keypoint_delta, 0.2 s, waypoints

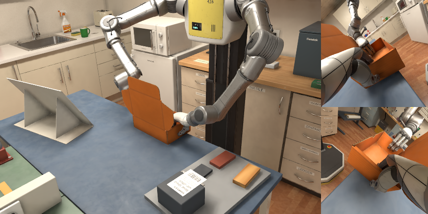R -139 733 1313, -5 100 3, 80 6 -60, 3, tips 17 41 133, 24 61 133, 7 59 135, -11 56 130. L 38 714 1153, -25 94 24, 68 34 -65, 17, tips 16 -37 133, 25 -70 136, 7 -71 135, -11 -72 131. Base. Camera 1592, -3 45 89, 100 6 0

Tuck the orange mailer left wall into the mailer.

R499510502503499500496499505t504531486i498487495m500489494r500497499 L486496513516502483535519464t502477491i498517494m499510497r500501500 B500500500
